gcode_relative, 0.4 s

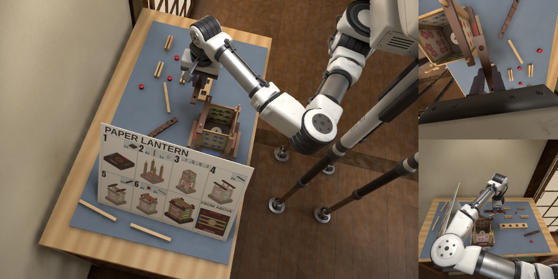R 654 155 1008, 1 0 -100, 100 -4 1, 17. Base. Camera 575 753 1852, 1 -44 -90, -97 -21 10

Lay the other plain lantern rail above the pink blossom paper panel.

G91 G1 X-79.7 Y46.0 Z24.2 A0.2 B0.3 C0.7 S0.1
